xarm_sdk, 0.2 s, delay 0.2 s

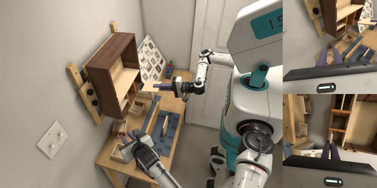R 533 -119 278, 98 2 -18, 18 1 98, 7. L 552 270 308, 68 -51 -53, -60 -80 0, 24. Base. Camera 239 642 1040, 33 -63 -70, -93 -36 -11
right.set_servo_cartesian([533.4, -119.2, 277.7, 100.2, 0.1, 91.4])
right.set_gripper_position(46)
left.set_servo_cartesian([552.4, 270.2, 308.0, 180.0, -58.1, -36.6])
left.set_gripper_position(159)
base.move(0.0, 0.0, 0.0)

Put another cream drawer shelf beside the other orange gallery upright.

right.set_servo_cartesian([550.8, -119.8, 298.1, 90.2, 0.0, 91.4])
right.set_gripper_position(0)
base.move(0.2, 0.0, 0.0)
